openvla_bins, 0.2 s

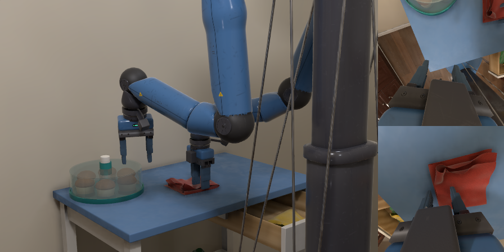R 39 187 1836, 2 97 23, -53 -19 83, 45. L -147 89 1566, 0 93 37, 99 -6 16, 60. Base. Camera 1401, -3 -98 -20

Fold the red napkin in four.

128 131 128 128 128 128 122 128 128 128 128 128 128 164 128 128 128
